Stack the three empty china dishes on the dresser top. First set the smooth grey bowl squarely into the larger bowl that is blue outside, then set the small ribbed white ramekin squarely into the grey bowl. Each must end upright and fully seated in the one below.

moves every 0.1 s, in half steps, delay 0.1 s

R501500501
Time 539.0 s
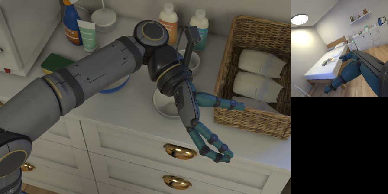C553 R539644343591526468466501406081t513490603i518589604m503590605e447634331

R501506510494494503500t500506501i500494501m500494500
R501516526487486506500t500511501i500489501m500488500
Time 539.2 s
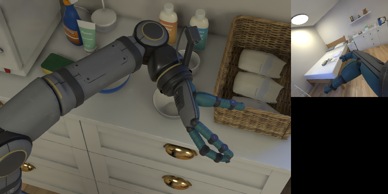C553 R539644343591526468466501406081t513490603i518589604m503590605e447634331

R505524541478476509500t500511501i500488501m500488500
R507526553471468513500t500512500i500489500m500488500
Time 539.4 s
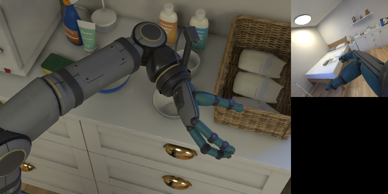C553 R539645345592527470470497405072t513497605i518581606m503582605e447634331

R510526556470464514500t500511500i500489500m500488500
R510526559468464515500t500512500i500489500m500488500
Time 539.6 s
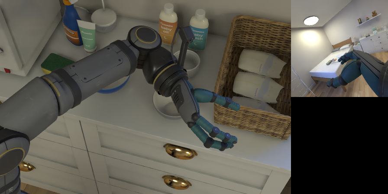C553 R540647349593528476479488403059t513503605i518575606m503575605e446633331

R510526561468464515500t500513500i500489500m500488500
R509524564465462515500t500511500i500489500m500489500
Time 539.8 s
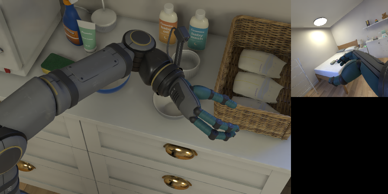C553 R541649354594529483489479403045t513510605i518568606m503568605e445633331

R509526564465462515500t500509500i500494500m500495500
R508526566465462515500t500503500i500495500m500495500
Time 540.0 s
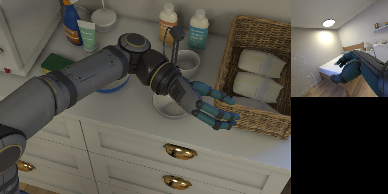C553 R541651359594532490500470405032t513517605i518561606m503561605e445633332

R505530568468462515500t500499500m500499500
R503532570468462515500t501507498i500493498m500496499
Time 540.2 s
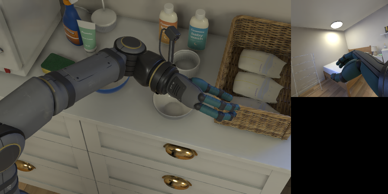C553 R542654364594535496510461408028t513519605i518559606m503560605e444633332

R501534569468462515500t500502500i500499500m500499500
R498536572467462514500t500507499i500496499m500497499
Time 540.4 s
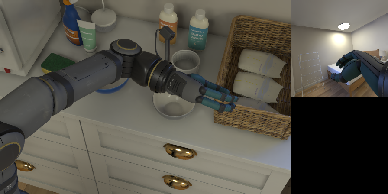C553 R542656370592539502521454414023t513521604i518556605m503558605e444633332

R495540572465462515500t500498501i500503501m500501501
R492542572465462515500m500501500
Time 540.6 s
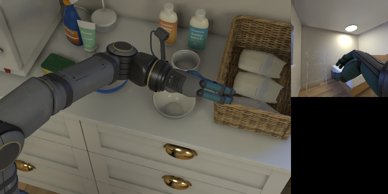C553 R542659376590542508532447421020t513523604i518555605m504557605e444633332

R488546570467462517500
R484550571468462515500
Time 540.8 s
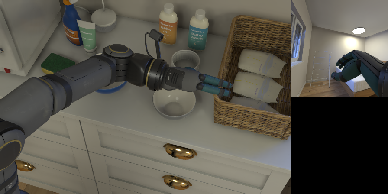C553 R541663381587547512541442430024t513521605i518557605m503558605e444633332

R481554571468462515500
R478558571467464514500
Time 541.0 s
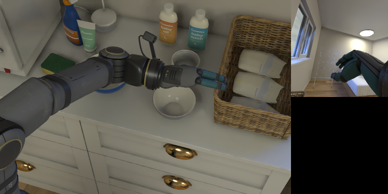C553 R539667387584552517551438440025t513521605i518558606m503558605e444633333

R475560568467464514500
R471564569465462515500
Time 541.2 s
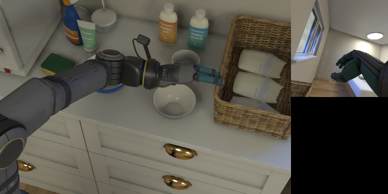C553 R537672393580557520558435451025t513520605i518558606m503558605e445633333

R467568568467462517500
R463574566467462517500
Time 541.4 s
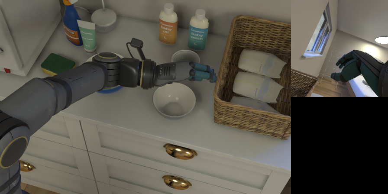C553 R535677398576562522565433464025t513520605i518558606m503558605e446634334

R457578563468462515500e524506503
R454582560468462515500
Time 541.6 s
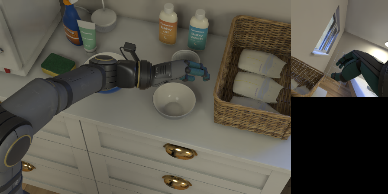C553 R531683403571567524571433477025t513520605i518558606m503558605e447634334

R450588555468462515500
R445594555467462517500
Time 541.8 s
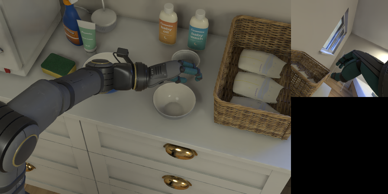C553 R528690408565572524575435490025t513520605i518558606m503558605e449634334

R438602553465462515500
R432610550468464515500
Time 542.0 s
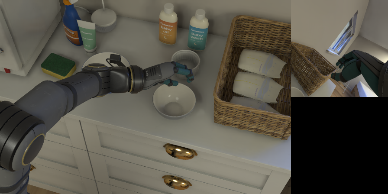C553 R523697412560576524578438504025t513520605i518558606m503558605e452635335

R433614542470466514500
R435610532475472511500
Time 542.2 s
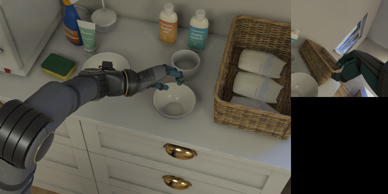C553 R517706416555581522579442517025t513520605i518558606m503558605e455637337

R445596523481478509500
R457578512
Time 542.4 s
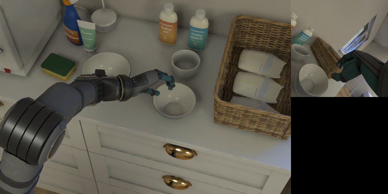C553 R512715418551584520579445527025t513520605i518558606m503558605e459639339

R473552506e533522519
R484530503
